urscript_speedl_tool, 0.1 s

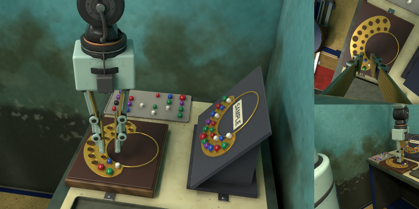R -93 561 683, 1 100 1, 100 -1 10, 23. Camera 639, 2 55 83, 100 -3 0

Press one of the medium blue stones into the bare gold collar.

speedl(in_tool([0.238, 0.045, -0.008, 0.01, -0.02, 0.14]), a=5)
rq_move(222)
